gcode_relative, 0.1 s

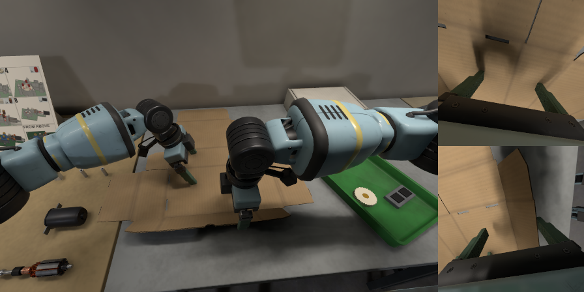R 402 -74 63, 5 0 -100, -100 -1 -5, 101. L 563 42 17, 0 -34 -94, 100 0 0, 109. Base. Head -5 46. Camera 176 -7 497, 69 -6 -72, -9 -100 0

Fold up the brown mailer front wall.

T1 G91 G1 X9.8 Y-0.2 Z5.0 A0.0 B0.2 C-0.1 S100.6
T2 G91 G1 X0.0 Y0.0 Z0.0 A0.0 B0.0 C0.0 S110.0
